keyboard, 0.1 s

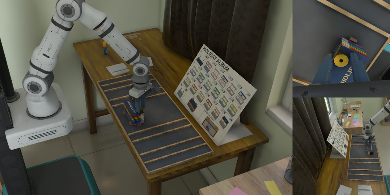R -18 1023 1277, -1 100 0, -58 -1 -81, 31. Camera 1112, 0 60 80, 100 -1 0

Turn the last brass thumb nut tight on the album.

> q2 x31
